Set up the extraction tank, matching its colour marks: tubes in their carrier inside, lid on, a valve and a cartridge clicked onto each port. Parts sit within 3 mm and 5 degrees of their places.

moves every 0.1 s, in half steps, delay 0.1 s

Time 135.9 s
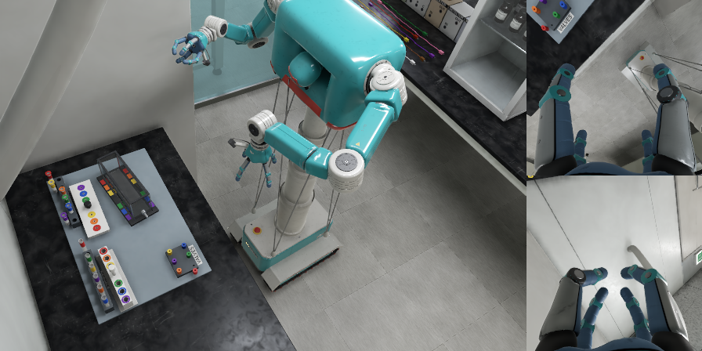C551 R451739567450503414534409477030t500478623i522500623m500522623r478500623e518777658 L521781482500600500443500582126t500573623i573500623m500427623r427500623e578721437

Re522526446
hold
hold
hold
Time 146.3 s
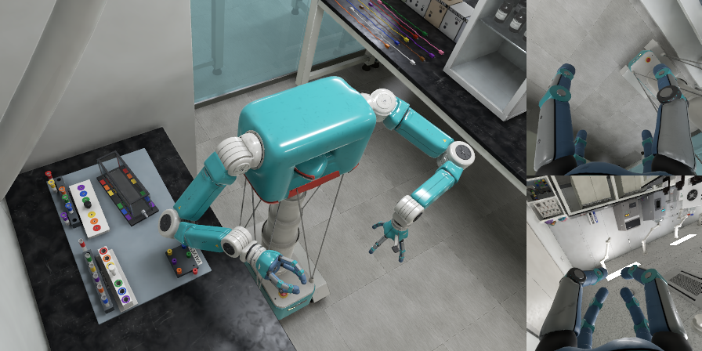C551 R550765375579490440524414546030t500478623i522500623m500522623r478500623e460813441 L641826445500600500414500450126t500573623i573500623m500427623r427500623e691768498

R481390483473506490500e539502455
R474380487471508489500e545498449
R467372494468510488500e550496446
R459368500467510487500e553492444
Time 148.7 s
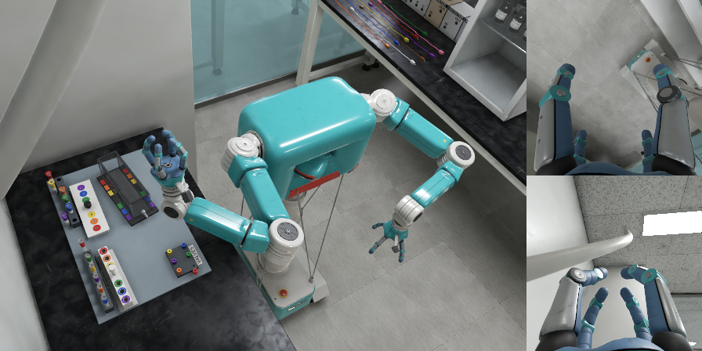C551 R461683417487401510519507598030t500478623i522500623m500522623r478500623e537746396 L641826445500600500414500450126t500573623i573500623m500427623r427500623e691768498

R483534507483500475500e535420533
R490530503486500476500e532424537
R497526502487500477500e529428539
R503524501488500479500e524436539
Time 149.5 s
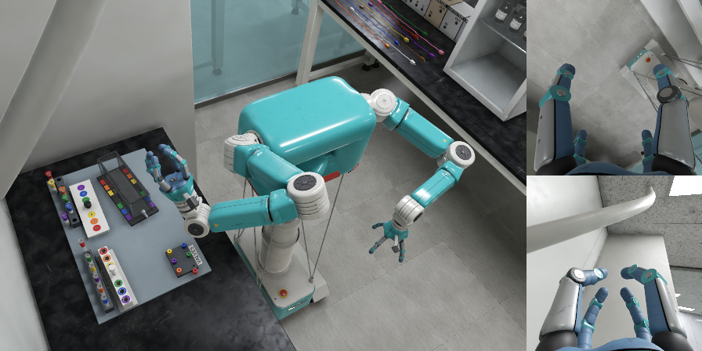C551 R460696418455415528523519595030t500478623i522500623m500522623r478500623e551713413 L641826445500600500414500450126t500573623i573500623m500427623r427500623e691768498

R509508500494498490500e507468528
R507504501495500491500e508474523
R507502501496500493500e505480518
R505502501499500494500e503486514
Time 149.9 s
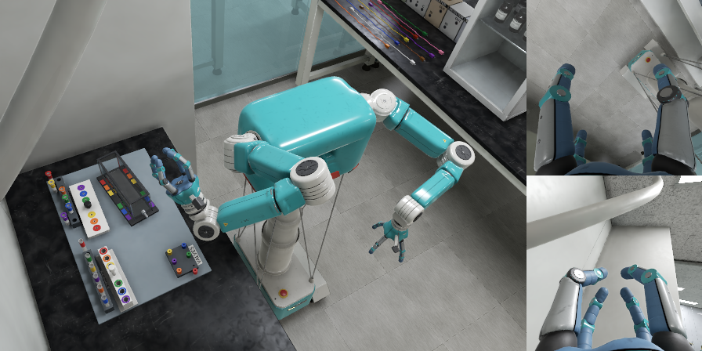C551 R462697418449419530524520595030t500478623i522500623m500522623r478500623e552709418 L641826445500600500414500450126t500573623i573500623m500427623r427500623e691768498

Re502492508
R501498502
hold
hold
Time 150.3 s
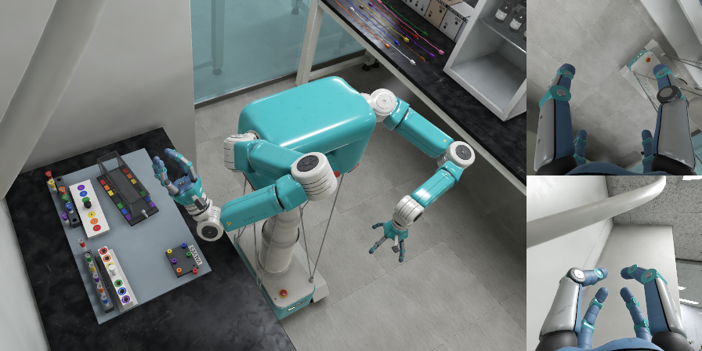C551 R462698418448420530524520595030t500478623i522500623m500522623r478500623e552707420 L641826445500600500414500450126t500573623i573500623m500427623r427500623e691768498

hold
R497500502
R493502499499498498500
R485508495501498493500
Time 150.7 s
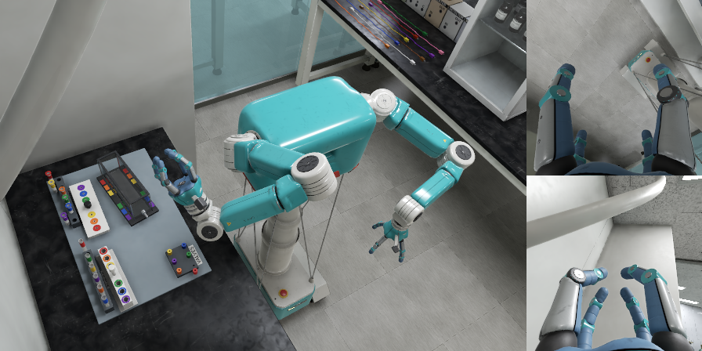C551 R462698418447421530524520595030t500478623i522500623m500522623r478500623e552707420 L641826445500600500414500450126t500573623i573500623m500427623r427500623e691768498

R476516491503498489500e493510488
R467524487504498486500e493518479
R460530482504496484500e488520475
R451538479504496479500e487522473
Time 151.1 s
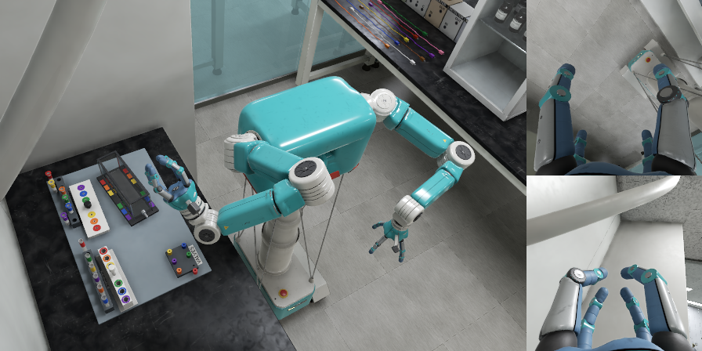C551 R455703414439425527524516596030t500478623i522500623m500522623r478500623e550709416 L641826445500600500414500450126t500573623i573500623m500427623r427500623e691768498

R444548479504496475500e483528470
R436558477505496472500e478532466
R432568477506496469500e475534464
R427578477505496465500e474538462
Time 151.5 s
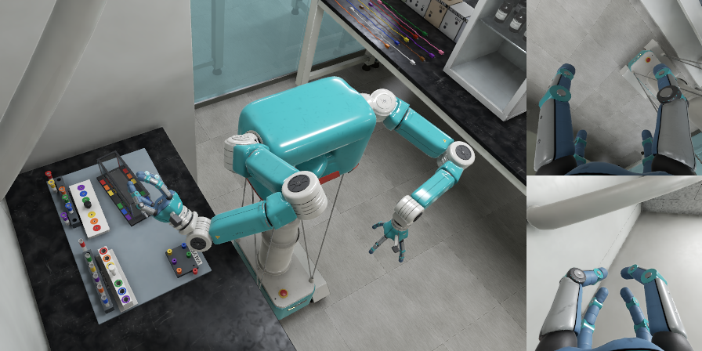C551 R442716409425438523524507597030t500478623i522500623m500522623r478500623e546716408 L641826445500600500414500450126t500573623i573500623m500427623r427500623e691768498

R422586480505496460500e469540462
R419596484504496459500e467548461
R419604486503498457500e462552462
R418610494504500454500e456554463
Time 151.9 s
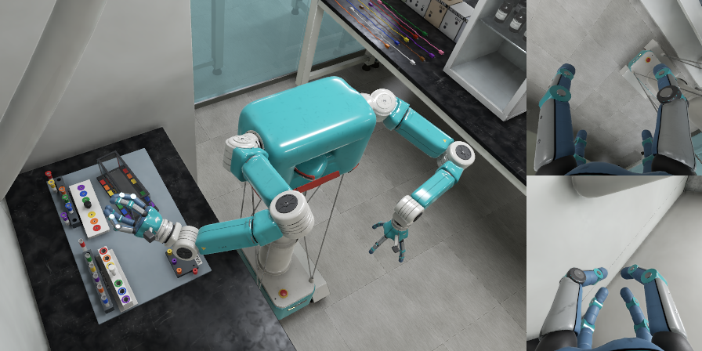C551 R427735405411459520523499597030t500478623i522500623m500522623r478500623e541724402 L641826445500600500414500450126t500573623i573500623m500427623r427500623e691768498

R419618500503500452500e452556465
R423624507500500452500e450560469
R426626512499502450500e445564472
R430624519499502450500e441562476
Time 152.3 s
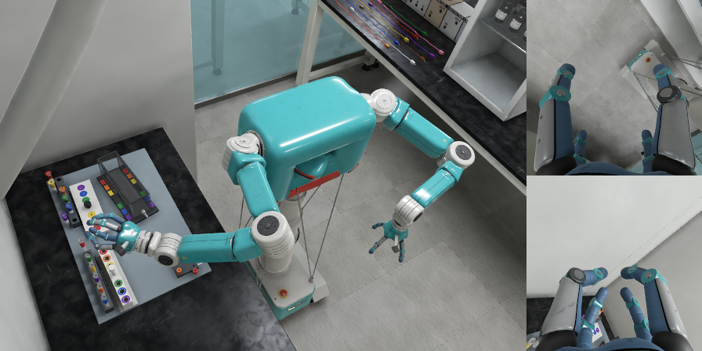C551 R407765406402496521521489597030t500478623i522500623m500522623r478500623e527740393 L641826445500600500414500450126t500573623i573500623m500427623r427500623e691768498

R436622525496504449500e435558479
R443620533494506448500
R448612534494506448500
R456608539492506449500e427568498
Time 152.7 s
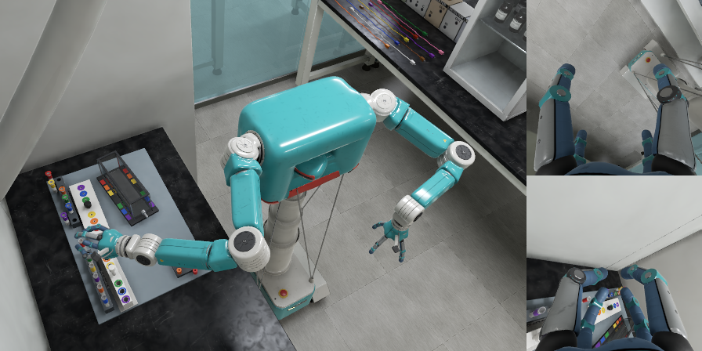C551 R396789412407528524520485597030t500478623i522500623m500522623r478500623e516749390 L642826445500600500414500450126t500573623i573500623m500427623r427500623e691768498

R461598541490506450500e435574503
R468586541489506453500e429564508
R475574542488508454500e425548513
R480564541488508454500e427542516
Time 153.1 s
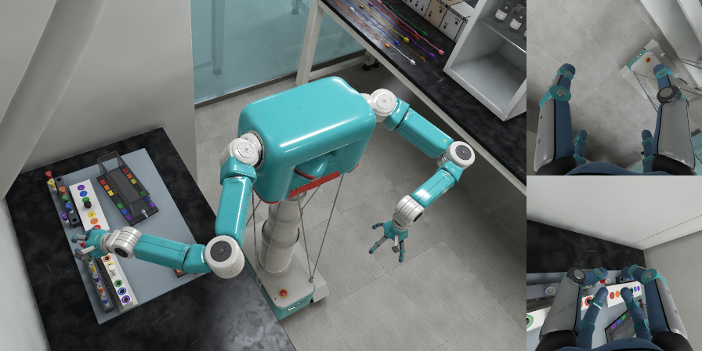C551 R388812421426563525520485597030t500478623i522500623m500522623r478500623e497765391 L641826445500600500414500450126t500573623i573500623m500427623r427500623e691768498

R484552541487508457500e427538521
R490540538486508460500e429534524
R492526534484506461500e430526526
R494516531485506462500e433524529
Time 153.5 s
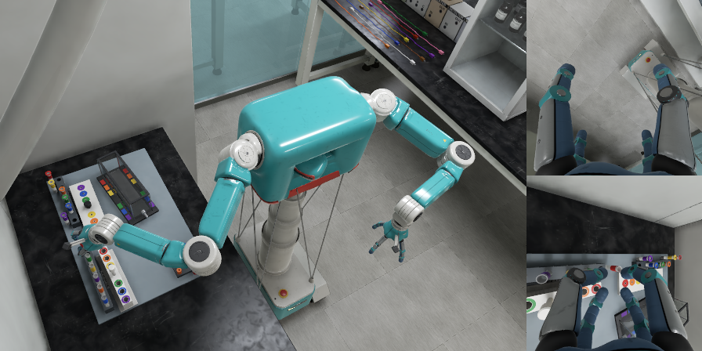C551 R386822429450584521521489597030t500478623i522500623m500522623r478500623e481772396 L641826445500600500414500450126t500573623i573500623m500427623r427500623e691768498

R498506529486506467500e438516528
R500498525487506468500e445514529
R503492521487504468500e448512530
R505486520487504473500e450506529
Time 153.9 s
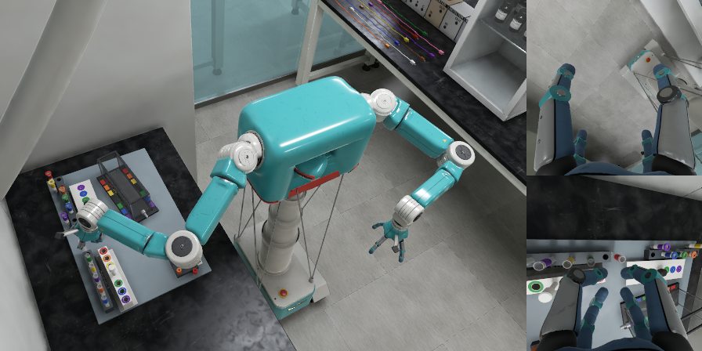C551 R386823434470594514523493597030t500478623i522500623m500522623r478500623e472775401 L641826445500600500414500450126t500573623i573500623m500427623r427500623e691768498

R505480518488504475500e458504526
R506478515490504478500e461500524
R505478513491504480500e467500523
R505478509490502483500e471500521
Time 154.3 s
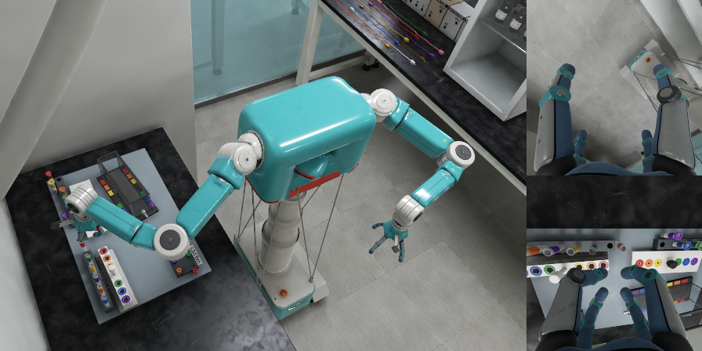C551 R388818437489599506525497597030t500478623i522500623m500522623r478500623e461776408 L641826445500600500414500450126t500573623i573500623m500427623r427500623e691768498

R505478509492502486500e476500518
R506480506493500488500e480496514
R505482504495500491500e484498512
R502488503496502493500e489500509
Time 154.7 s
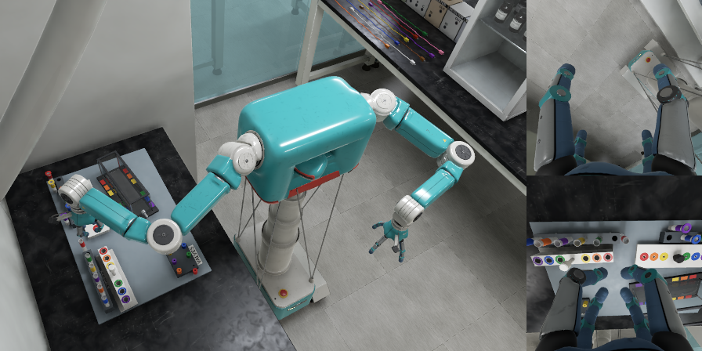C551 R389815438497600501525500597030t500478623i522500623m500522623r478500623e457775410 L641826445500600500414500450126t500573623i573500623m500427623r427500623e691768498

R502492503
hold
hold
hold
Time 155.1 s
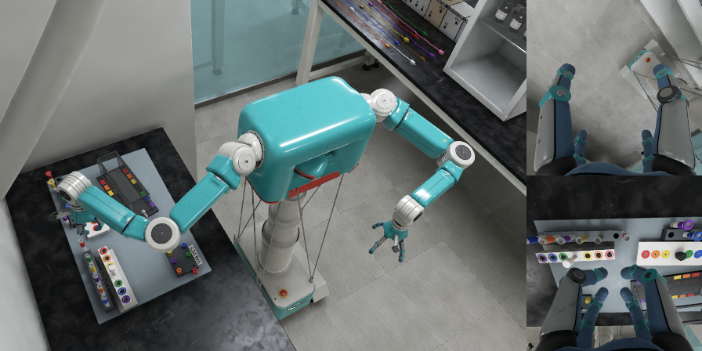C551 R390814438499600500526500597030t500478623i522500623m500522623r478500623e456775411 L641826445500600500414500450126t500573623i573500623m500427623r427500623e691768498

hold
hold
hold
hold
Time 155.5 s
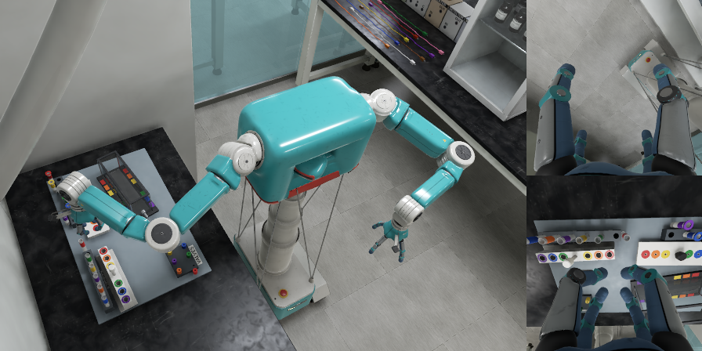C551 R390814438499600500526500597030t500478623i522500623m500522623r478500623e456775411 L641826445500600500414500450126t500573623i573500623m500427623r427500623e691768498

R502508483e508492491
R507518464e519486480
R511528443e530496476
R515534429e533506477
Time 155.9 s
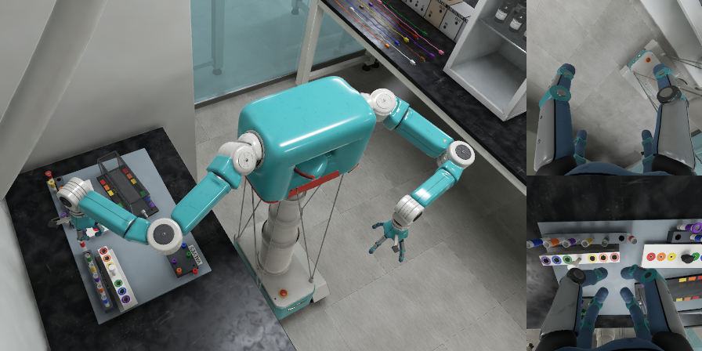C551 R391817433500600500526500597030t500478623i522500623m500522623r478500623e458774409 L641826445500600500414500450126t500573623i573500623m500427623r427500623e691768498

R516540422
R516542419500498500500
R516544422e528518489
R513544430e523526496
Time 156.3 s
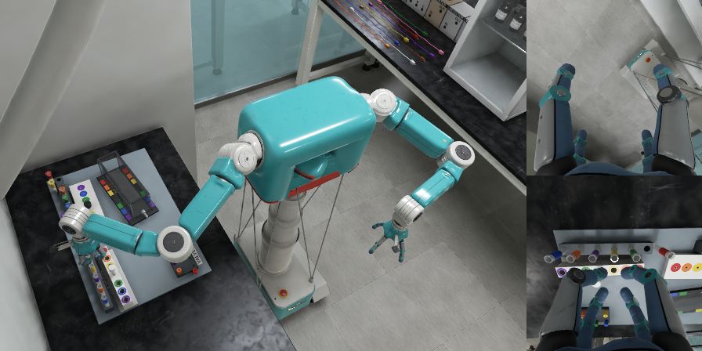C551 R394827414500600500525500597030t500478623i522500623m500522623r478500623e467776404 L641826445500600500414500450126t500573623i573500623m500427623r427500623e691768498

R509542451
R504534475
R502518492
hold
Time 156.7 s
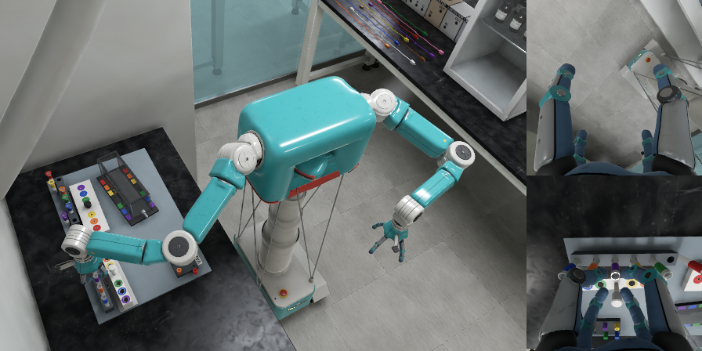C551 R396834407500600500525500597030t500478623i522500623m500522623r478500623e469780404 L641826445500600500414500450126t500573623i573500623m500427623r427500623e691768498

hold
hold
hold
R498508504
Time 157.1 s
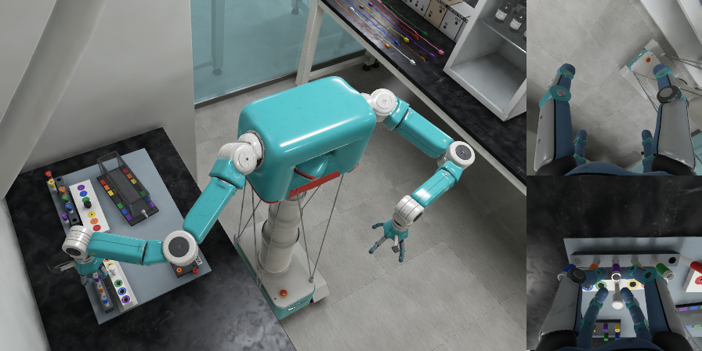C551 R396834407500600500525500597030t500478623i522500623m500522623r478500623e469780404 L641826445500600500414500450126t500573623i573500623m500427623r427500623e691768498

R496518505t500505500i496500500m500496500r504500500
R496524505i495500500m500495500r505500500
R498524504t500505500i495500500m500495500r505500500
R499514503t500505500i494500500m500494500r506500500
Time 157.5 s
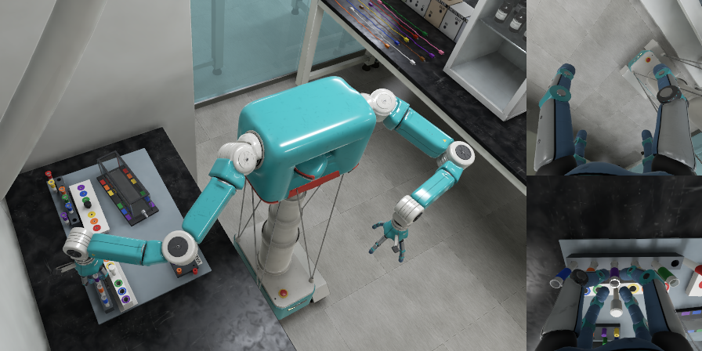C551 R395839408500600500525500597021t500483623i518500623m500518623r482500623e468782406 L641826445500600500414500450126t500573623i573500623m500427623r427500623e691768498

Rt500505500i494500500m500494500r506500500
Rt500505500i494500500m500494500r506500500
Rt500505500i494500500m500494500r506500500
Rt500502500i494500500m500498500
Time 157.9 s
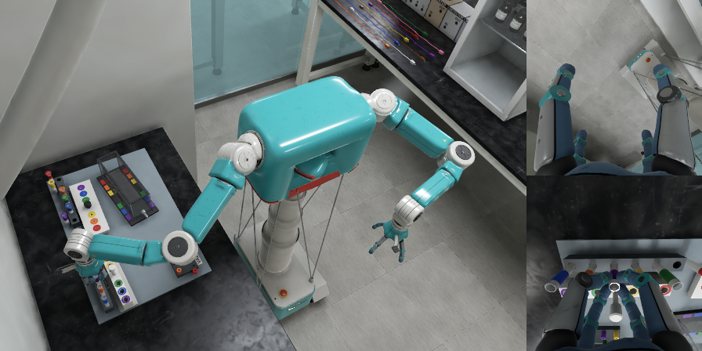C551 R395840408500600500525500597012t500488624i513500624m500513624r487500624e468782406 L641826445500600500414500450126t500573623i573500623m500427623r427500623e691768498

Rt500504498i494500497m500493497r506500497
R500494500t500509495i487500492m500486492r514500492
R500478500t500514491i481500486m500479486r520500486
R500454500i480500487r520500487
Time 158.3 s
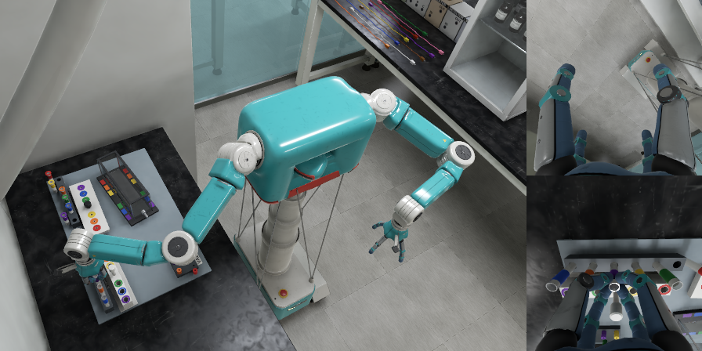C551 R395839407500600500525500597009t500489623i511500623m500512623r489500624e468782406 L641826445500600500414500450126t500573623i573500623m500427623r427500623e691768498

R508434498i481500488m500481488
R524426489500498500500
R551440473500496500500
R577462458
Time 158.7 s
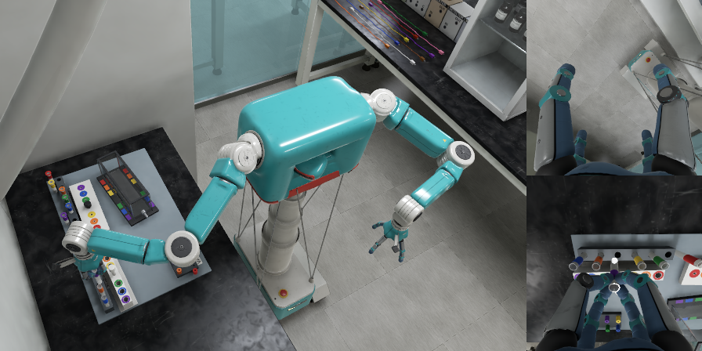C551 R401825404499600500524500597008t500489623i511500623m500511623r489500623e474776400 L641826445500600500414500450126t500573623i573500623m500427623r427500623e691768498

R589484450502496499500
R585500452500496500500
R564516466
R539524480499498498500
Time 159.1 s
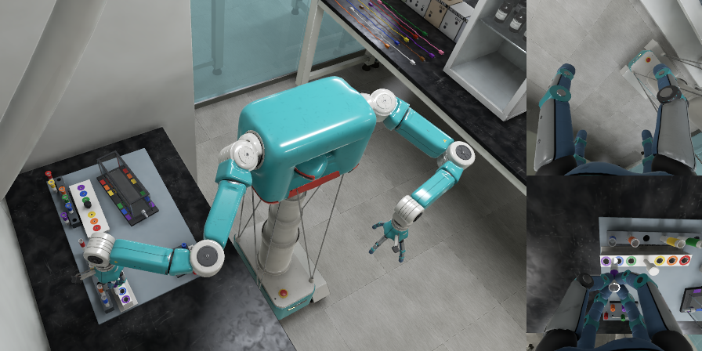C551 R418825395499600500522500598008t500489623i511500623m500511623r489500623e491775395 L642826445500600500414500450126t500573623i573500623m500427623r427500623e691768498

R517516493
R503506498
hold
hold
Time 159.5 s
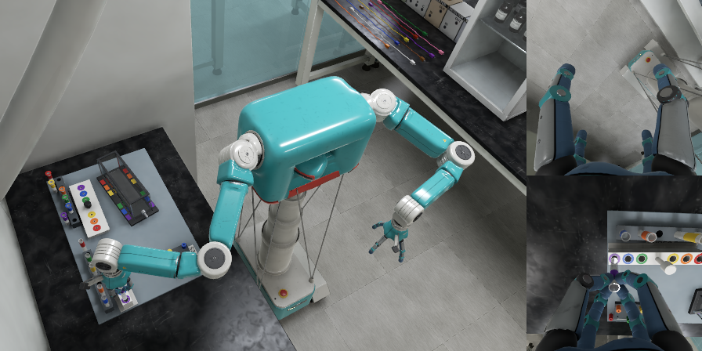C551 R421827393500600500521500598008t500489623i511500623m500511623r489500623e493776394 L641826445500600500414500450126t500573623i573500623m500427623r427500623e691768498

hold
hold
R499496503
hold
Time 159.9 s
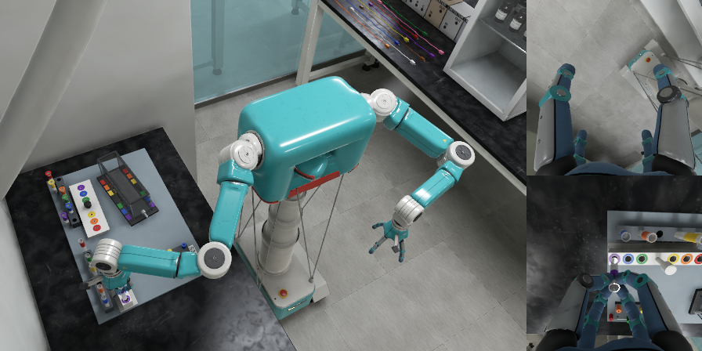C551 R420827393500600500521500598008t500489623i511500623m500511623r489500623e493776394 L641826445500600500414500450126t500573623i573500623m500427623r427500623e691768498

R498496501
hold
hold
hold
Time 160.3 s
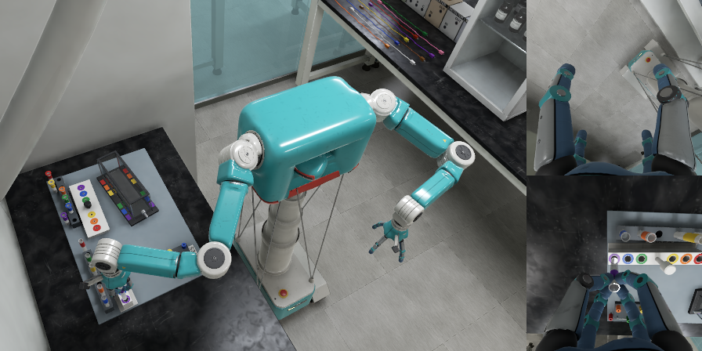C551 R420827393500600500521500598008t500489623i511500623m500511623r489500623e493776394 L641826445500600500414500450126t500573623i573500623m500427623r427500623e691768498

R501508502
R502518503
R502520503
R501520502
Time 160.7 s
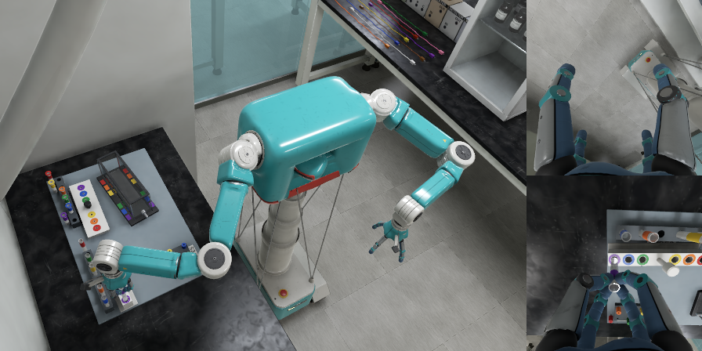C551 R421830394500600500521500598008t500489623i511500623m500511623r489500623e493778395 L641826445500600500414500450126t500573623i573500623m500427623r427500623e691768498

R501526502
R498532501
R498532501
R499528503
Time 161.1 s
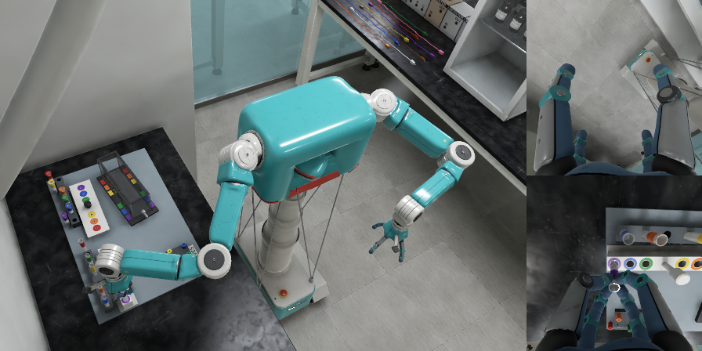C551 R421837394500600500521500598008t500489623i511500623m500511623r489500623e493781396 L641826445500600500414500450126t500573623i573500623m500427623r427500623e691768498

R498516501
R500504500
hold
hold
hold
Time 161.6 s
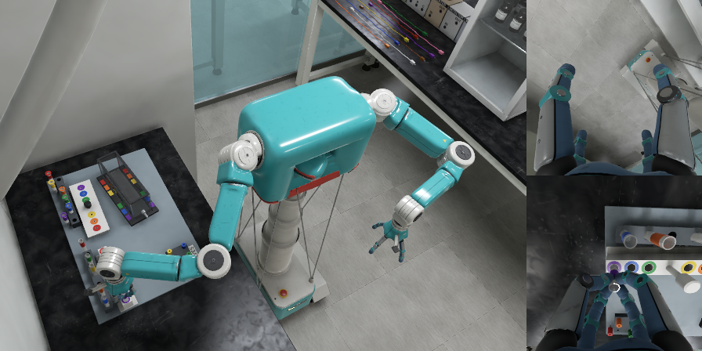C551 R421839394500600500521500598008t500489623i511500623m500511623r489500623e493782397 L641826445500600500414500450126t500573623i573500623m500427623r427500623e691768498

Rt500509495i486500492m500486492r515500492
Rt500503499i495500498m500495498r505500498
Rt500499500i501500500m500501500r499500500
Rt500498500i502500500m500502500r498500500
Rt500497499i503500499m500503499r497500499
Rt500496499i503500499m500503499r497500499
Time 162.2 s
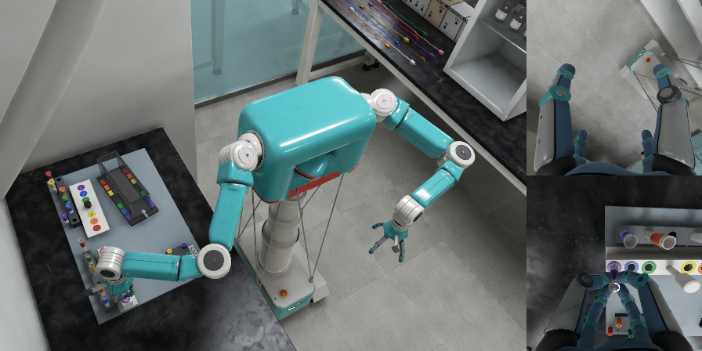C551 R421839394500600500521500598013t500487623i513500623m500513623r487500624e493782396 L641826445500600500414500450126t500573623i573500623m500427623r427500623e691768498

Rt500497500i503500500m500503500
Rr497500500
Rt500497501i504500501m500504501r496500501
hold
Rm500503500
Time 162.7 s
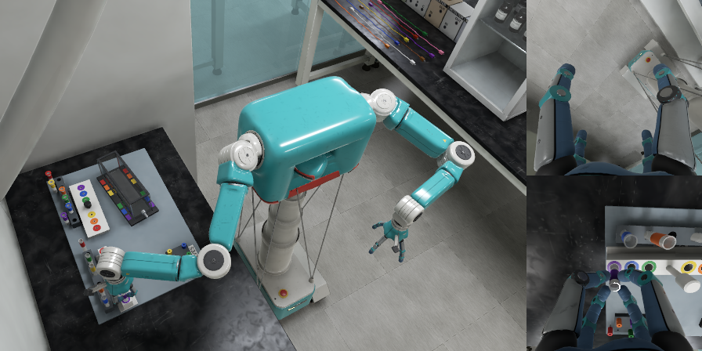C551 R421839394500600500521500598021t500483623i517500623m500517623r483500623e493782396 L641826445500600500414500450126t500573623i573500623m500427623r427500623e691768498

Ri502500500
R498494501t500497500i504500500m500503500r497500500
R499476503i503500500
R492458507t500497500
R464458525500502500500
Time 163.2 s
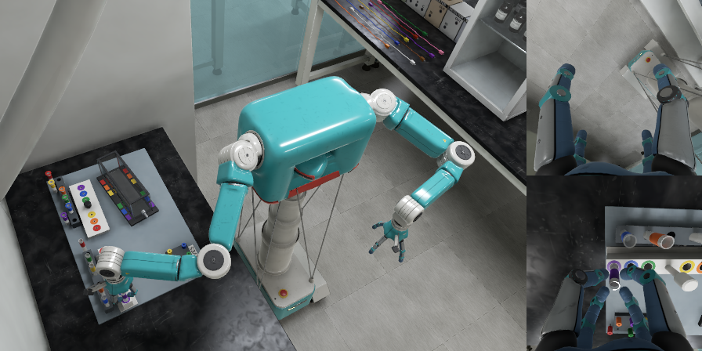C551 R421838394500600500521500598027t500480623i521500623m500520623r480500623e493781396 L641826445500600500414500450126t500573623i573500623m500427623r427500623e691768498

R434468549r499500500
R417482564500504500500
R413488566500504500500e412504532
R414492563500504500500e412506539
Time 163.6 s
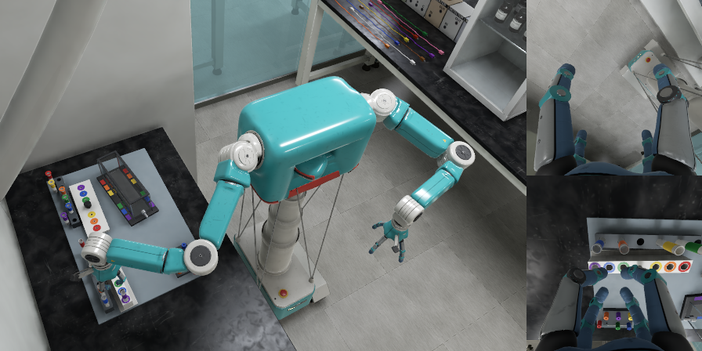C551 R407831404500600500523500597029t500478623i521500623m500521623r479500623e477779400 L641826445500600500414500450126t500573623i573500623m500427623r427500623e691768498

R417498561
R436510546500502500500
R461518529
R485514513
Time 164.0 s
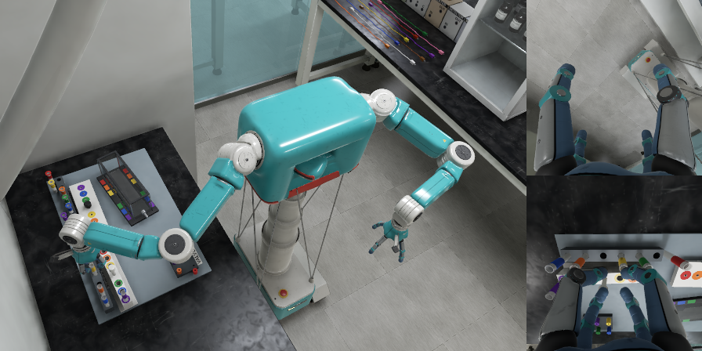C551 R392831415500600500525500597030t500478623i521500623m500521623r478500623e464780407 L641826445500600500414500450126t500573623i573500623m500427623r427500623e691768498

hold
hold
R498498501
hold
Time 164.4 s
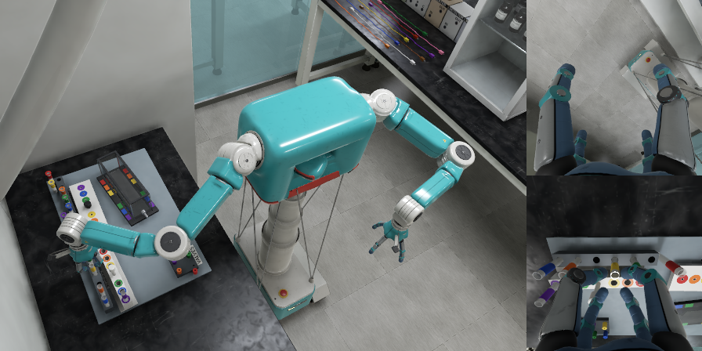C551 R390833416500600500525500597030t500478623i521500623m500521623r478500623e462780408 L641826445500600500414500450126t500573623i573500623m500427623r427500623e691768498

hold
R501514502
R502530503t500505500i495500500m500495500r505500500
R500536504t500506500i494500500m500494500r506500500
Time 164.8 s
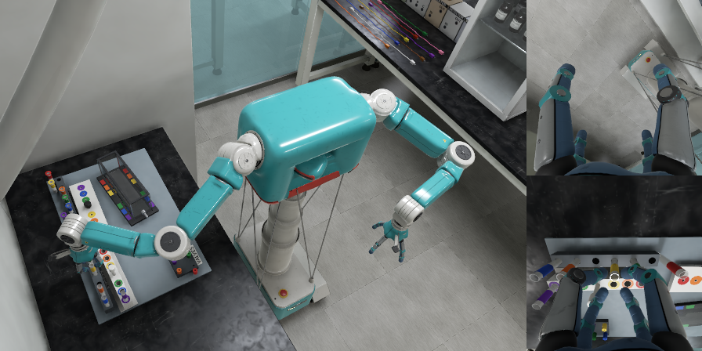C551 R390836416500600500525500597028t500479623i521500623m500521623r479500623e463782409 L641826445500600500414500450126t500573623i573500623m500427623r427500623e691768498

R499532503
R500518500t500506500i494500500m500494500r506500500
Rt500506500i494500500m500494500r506500500
Ri494500500m500494500r506500500
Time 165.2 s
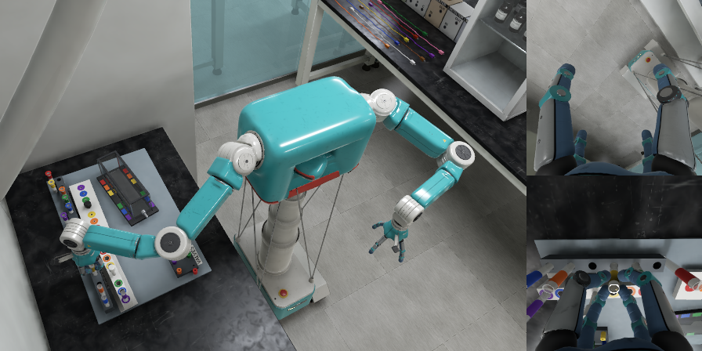C551 R390841417500600500525500597014t500486624i514500624m500514624r486500624e463784410 L641826445500600500414500450126t500573623i573500623m500427623r427500623e691768498

Rt500506499i494500499m500494499r506500499
Rt500503499i495500498m500495498r505500498
Rt500508495i488500493m500488493r512500493
R498496501t500512492i481500488m500481487r518500488
